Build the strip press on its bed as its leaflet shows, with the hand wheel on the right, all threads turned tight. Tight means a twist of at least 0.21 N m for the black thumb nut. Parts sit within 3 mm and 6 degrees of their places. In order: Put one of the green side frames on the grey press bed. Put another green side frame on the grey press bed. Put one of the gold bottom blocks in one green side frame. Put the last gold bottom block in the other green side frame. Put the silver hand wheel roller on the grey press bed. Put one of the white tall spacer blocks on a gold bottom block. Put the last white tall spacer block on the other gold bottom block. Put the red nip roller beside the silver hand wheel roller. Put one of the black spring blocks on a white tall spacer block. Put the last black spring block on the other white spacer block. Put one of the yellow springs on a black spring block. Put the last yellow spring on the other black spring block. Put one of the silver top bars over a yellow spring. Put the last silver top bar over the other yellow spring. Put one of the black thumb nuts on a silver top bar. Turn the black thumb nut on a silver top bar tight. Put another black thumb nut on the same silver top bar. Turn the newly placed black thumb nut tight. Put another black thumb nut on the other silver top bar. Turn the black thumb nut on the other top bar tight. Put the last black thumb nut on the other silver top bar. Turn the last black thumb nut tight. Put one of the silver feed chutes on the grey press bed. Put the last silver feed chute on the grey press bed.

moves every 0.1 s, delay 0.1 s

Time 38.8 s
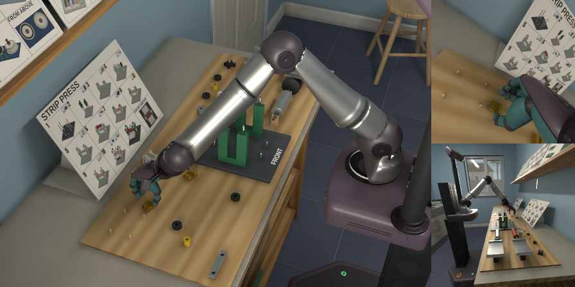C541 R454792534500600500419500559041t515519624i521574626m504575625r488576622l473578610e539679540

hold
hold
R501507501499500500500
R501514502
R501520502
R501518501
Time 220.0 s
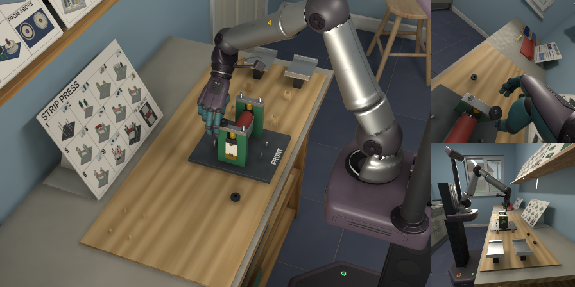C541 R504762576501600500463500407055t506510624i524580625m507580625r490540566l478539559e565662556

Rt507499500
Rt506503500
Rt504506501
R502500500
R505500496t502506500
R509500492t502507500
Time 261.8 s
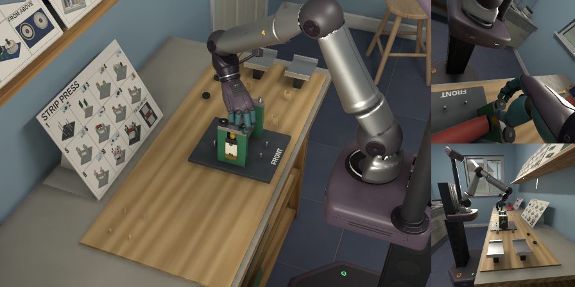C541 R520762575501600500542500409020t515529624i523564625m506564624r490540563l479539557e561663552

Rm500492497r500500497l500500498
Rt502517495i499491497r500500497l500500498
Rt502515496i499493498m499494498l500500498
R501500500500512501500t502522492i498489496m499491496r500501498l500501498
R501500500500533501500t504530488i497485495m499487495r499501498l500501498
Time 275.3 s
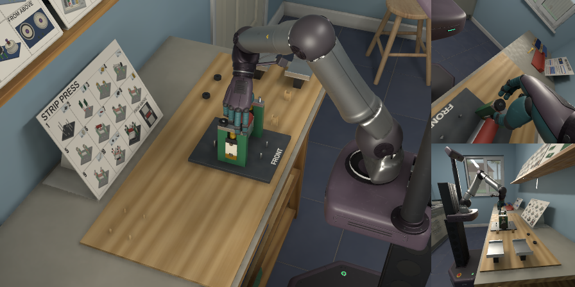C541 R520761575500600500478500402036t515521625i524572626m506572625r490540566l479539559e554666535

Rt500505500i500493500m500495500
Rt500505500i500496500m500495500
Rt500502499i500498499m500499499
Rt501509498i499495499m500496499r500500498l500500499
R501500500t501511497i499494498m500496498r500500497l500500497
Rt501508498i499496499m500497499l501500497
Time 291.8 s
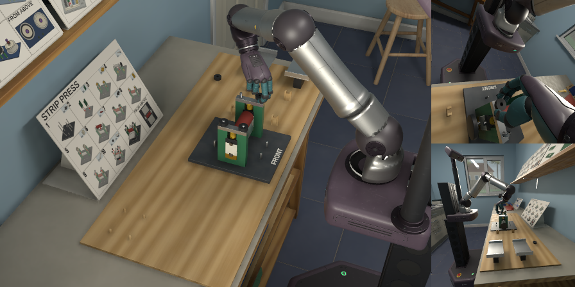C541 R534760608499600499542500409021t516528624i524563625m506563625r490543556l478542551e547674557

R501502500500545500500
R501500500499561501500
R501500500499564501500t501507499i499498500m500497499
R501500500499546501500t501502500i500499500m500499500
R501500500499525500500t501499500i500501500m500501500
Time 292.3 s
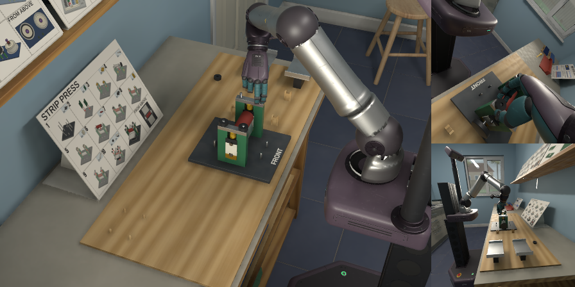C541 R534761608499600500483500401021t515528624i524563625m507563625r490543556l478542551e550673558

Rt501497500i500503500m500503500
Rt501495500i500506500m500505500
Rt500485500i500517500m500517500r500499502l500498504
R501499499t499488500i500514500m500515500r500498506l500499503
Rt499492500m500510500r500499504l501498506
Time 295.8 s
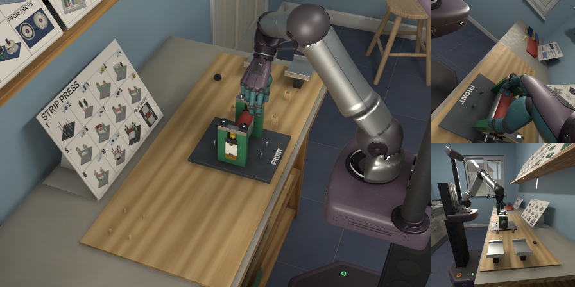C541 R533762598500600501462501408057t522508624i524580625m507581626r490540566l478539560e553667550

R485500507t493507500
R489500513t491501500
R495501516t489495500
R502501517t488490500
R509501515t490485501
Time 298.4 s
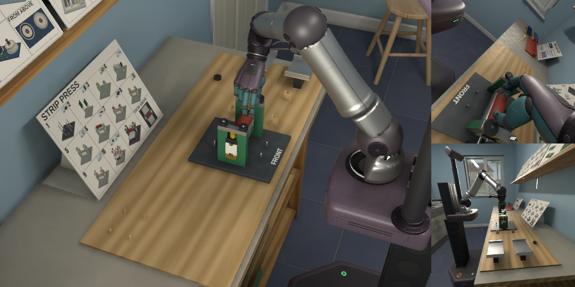C541 R528762598500600501462501407041t517524623i524580625m507581626r490540566l478539560e552669550

R506500515t497488501
R512500513t500487501
R516500507t502489501
R518500502t504491501
R517500495t507495500
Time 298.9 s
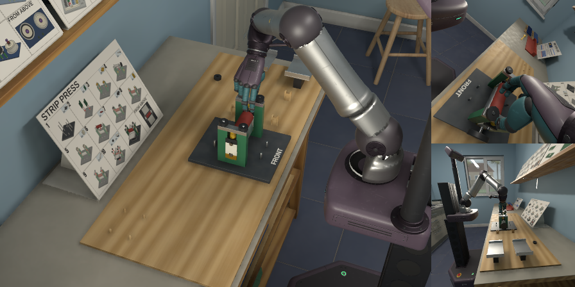C541 R530762604500600501463501407054t508511624i524580625m507581626r490540566l478539560e551670554

R514500490t508499500
R508499486t507502500
R502500485t504504500
R496499486t502506500
R491500490t500508500
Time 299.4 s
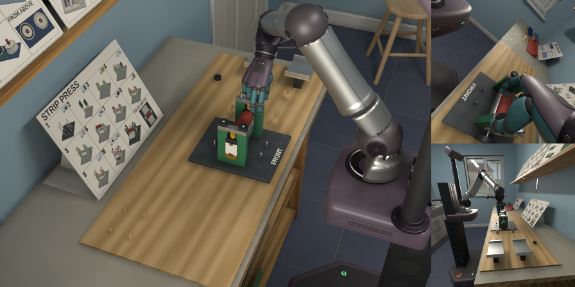C541 R534762600500600501462501407059t517506624i524580625m507581626r490540566l478539560e553668552

R487499493t498509500
R484500498t496510500
R484500504t493510500
R486500510t488507500
R490501515t486501500
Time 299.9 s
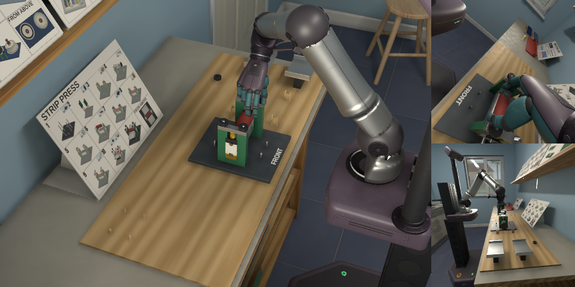C541 R529762598501600500461501408045t526520624i524580625m507581626r490540566l478539560e552669550

R498501518t486494500
R506501517t490490500
R512500513t495488501
R516500507t500488501
R515500503t503491501
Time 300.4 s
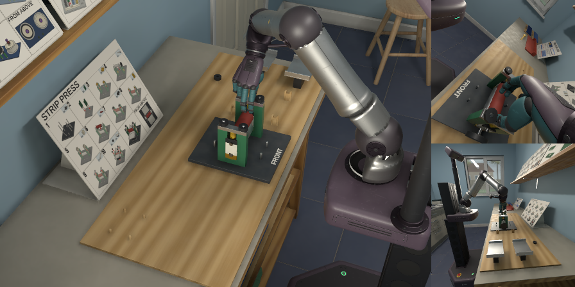C541 R528762603500600501462501407048t508518623i524580625m507581626r490540566l478539560e550671554

Rt506494501
Rt508497501
Rt507501500
Rt504504500
Rt502505500
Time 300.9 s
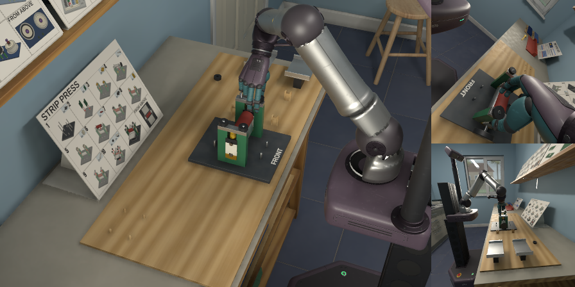C541 R532762604500600501462501407057t513508625i524580625m507581626r490540566l478539560e551670555

R503499497t502505500
R507499494t502506500
R509499489t502506500
R507499486t503508500
R502499484t503509500
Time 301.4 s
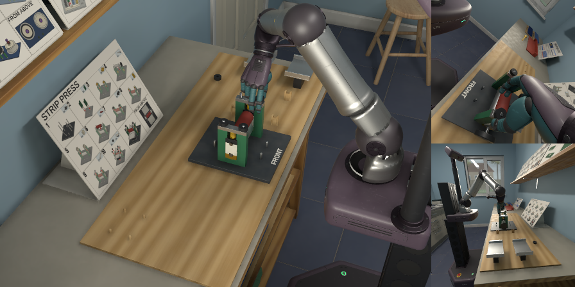C541 R534762602500600501462501407057t515508625i524580625m507581626r490540566l478539560e553669553

R496500485t501510499
R491500487t499510499
R487500492t497509499
R484499497t495507499
R484500504t492503500
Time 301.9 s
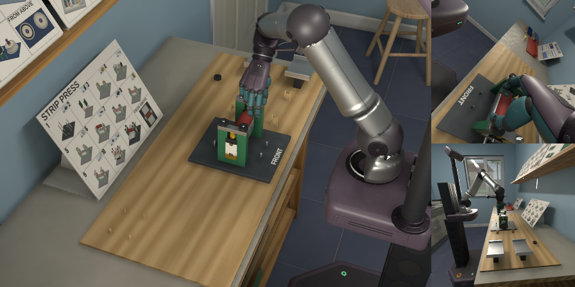C541 R531762597500600500462501408045t522520623i524580625m507581626r490540566l478539560e553668550

R487500510t491499500
R492501514t491495501
R495500516t493492501
R495500517t496490501
R498500517t499489501
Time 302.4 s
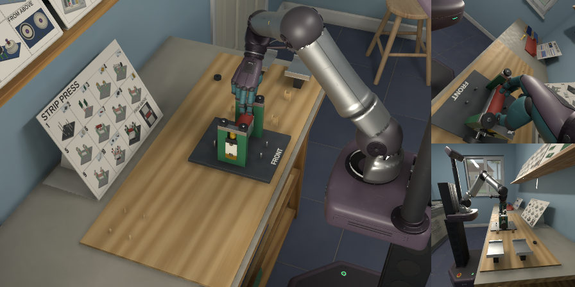C541 R526762602500600501462501407048t510517624i524580625m507581626r490540566l478539560e550671553

R505500516t503495500
R516499514t504499500
R524496512t504501500
R525496508500490500500t502511500i500495500m500494500
R517497504500468500500t501505500
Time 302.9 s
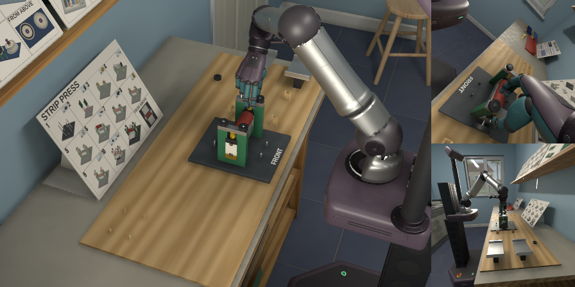C541 R532762608500600500464500407049t514515624i524579625m507579626r490540566l478539560e551672558

R507498502500448500500t501505500i500495500m500494500
R501499500500436500500t500504500i500495500m500494500
R500499500500442500500i500495500
R501499499500462499500t500501500i499499500m500498499
R501500500500483499500t501509498i499495499m500495498r500500499l501500498
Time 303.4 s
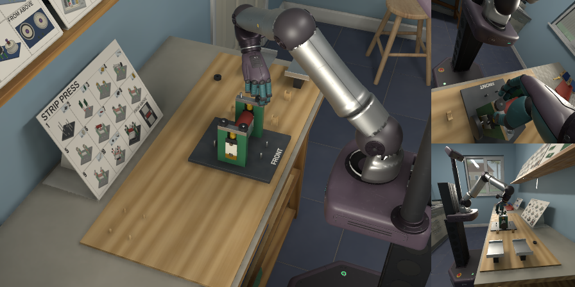C541 R534761609499600501539501408034t515522624i524572625m507571625r490540566l478539560e547674557

R501500500t500503500i500499500m500498500r500500501l501500500
Rt501509498i500495499m500495499r500500499l500501499
Rt500501501i500497501m500497501r500500501l500500501
Rt500499501m500496501
Rt499497501i500497501m500500501
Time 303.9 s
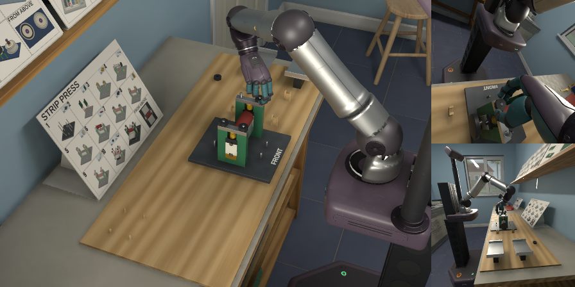C541 R534761609500600500542500409024t515527624i523567625m507566625r490540566l479539559e547675557

Rt500505499i500498499m500498499
Rt501514496i499494498m499494497r500500497l500500497
Rl501500497
Rt501511497m500495498r500500497
Rt501512497i500494498m500495498r500500497l501501497
Rt501513496r500500497
Rt501515496i499492498m500493498r500500497
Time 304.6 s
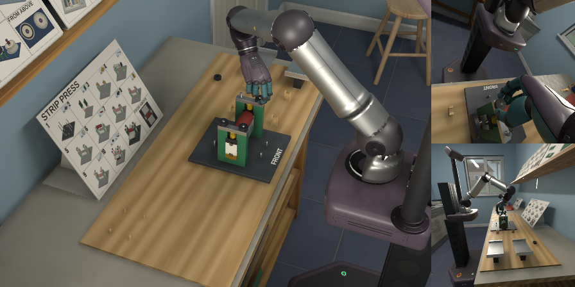C541 R534761609500600500542500409020t515529624i524565625m506564624r490540562l479539556e547675557

Ri499493498r500500497l500500498
R501499499500508500500t502521493i498490497m500490496l500500498
R501499499500526500500t503524492i498488497m499489496r500501497l500500498
R501499500500543500500t503525491i498487496m499488495l500501498
R501499500500553501500t503527490m499488495
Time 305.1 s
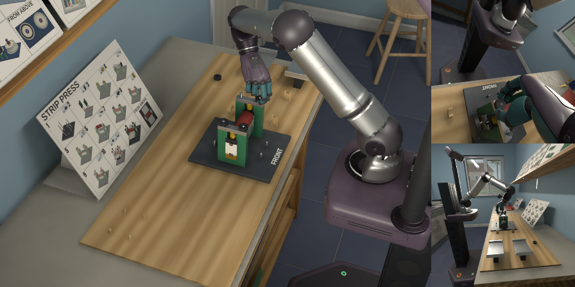C541 R534761609500600501533500406019t515529624i523564625m506563625r490540558l479540553e547675558

R501499500500556501500t504529488i498486495m500487494r499501499
R501499499500557501500t504531488i498485495l500501499
R501499499500557500500r500501499
R501499499500557500500t505530488m499486494r500502499
R501499500500556500500
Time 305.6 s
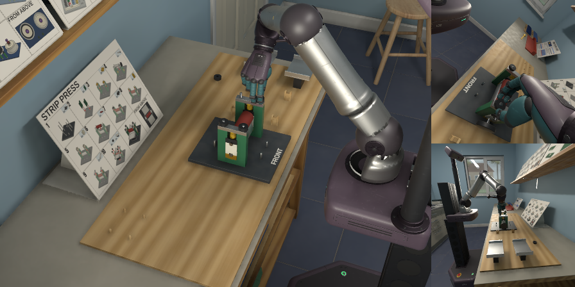C541 R534761609501600500453501412018t513530624i524563625m507563625r490541556l478541551e552671557

R501499500500556501500e515483470
R500499500501555500500t508531487
R500499500501554500500
R500499500501550500500
R501499500501545501500
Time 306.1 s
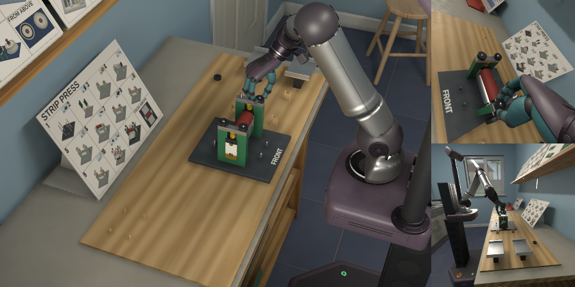C541 R534761609501600500402501482018t510530624i524562625m506563625r490543556l478542551e560662542

R501499500500535500500t507518495i498493498m499492497
R501499501500521500500t503502500i499500500m500499500
Rt503498500i500503500m500501499
R501499501501503500500t504496500i500505500m500503499
Rt505492500i500508500m500507499r500499502l500499501
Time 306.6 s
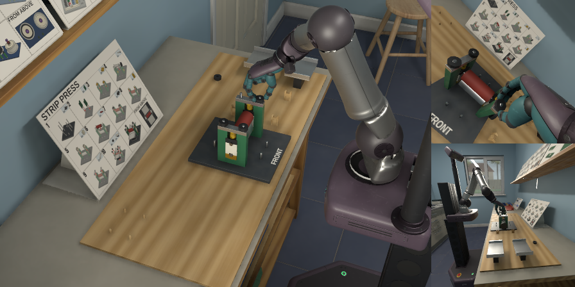C541 R534761609500600499402501521022t508528623i524564625m507565625r490543556l478542551e563660534

Rt506492500i500509500m500507500r500498504l500499504
Rt505495501i500505501m500504501r500497505l500499503
Rt503499501r500499506l501499505
R501500500500490500500i500499500l500500503
R501500500500469500500r500500504l500500503
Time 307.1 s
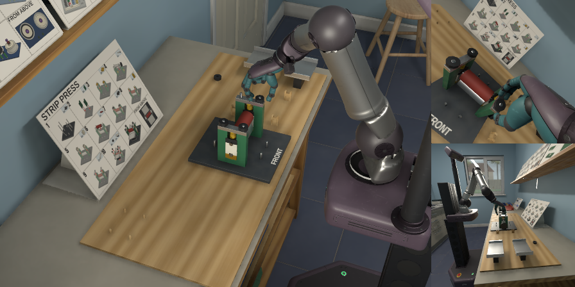C541 R534761609500600500402500521037t515521624i524572626m506572625r490540562l478540556e564660535

R501500501500450500500t500501500
R501500501500439500500r500500502l500500502
R501500500499435500500
R502500499499434500500r500500501l501500501
R502500500499434500500l501499501
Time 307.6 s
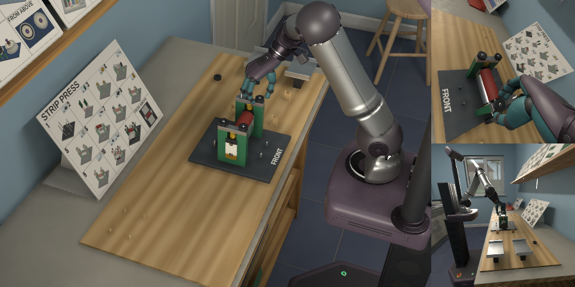C541 R533761609501600501410501457035t515521625i524571625m506572625r490540566l478540558e557665548

R502499500499434500500
R501499500499444500500
R501499500499465500500
hold
hold
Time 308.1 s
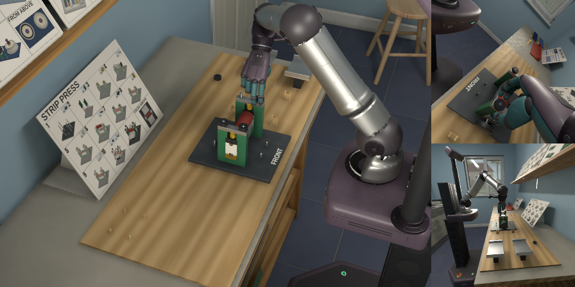C541 R534761609500600501477501403035t515522625i524571625m506572625r490540566l479539559e550672559

R501500500500499500500t500505500i500496500m500495500
hold
Rt500505500i500496500m500495500
Rt500505500i500496500m500495500
Ri500496500
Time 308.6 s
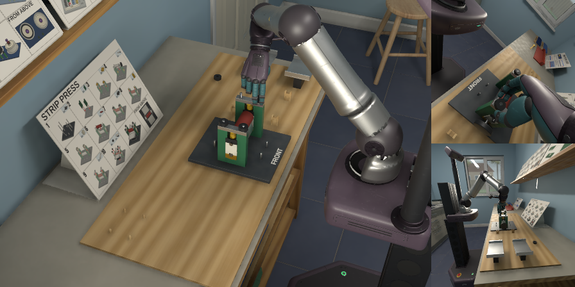C541 R534761609500600500478500402026t515526624i524568625m506567625r490540566l479539559e550672559

Rt501507498m500497498r500500499
Rt501516495i499494498m499493496r500500497l500500498
Rt502520493i498492497m499491496l501500497
R501499499t501517495i498493498r500500497
Rt501517495i499492498m500491497r500500497l501501497
